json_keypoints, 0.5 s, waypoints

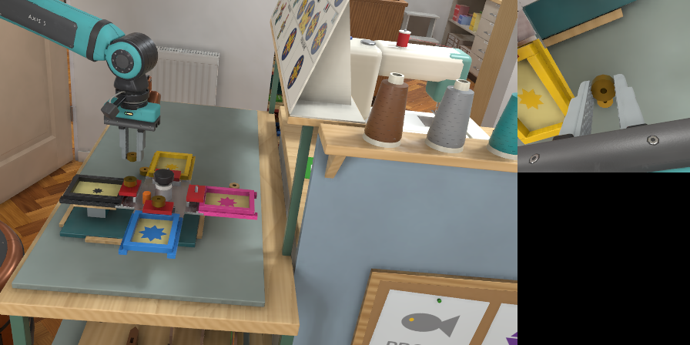R 624 -258 93, 0 1 -100, -95 30 0, 23. Camera 641 -1324 620, 22 86 -46, 97 -19 11
{"arm": {"points": [623.7, -259.0, 213.1, 644.7, -264.9, 93.1, 603.2, -251.9, 93.1]}}

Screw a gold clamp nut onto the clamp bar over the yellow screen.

{"arm": {"points": [692.5, -341.0, 252.4, 700.3, -333.9, 132.4, 685.4, -347.3, 132.3]}}
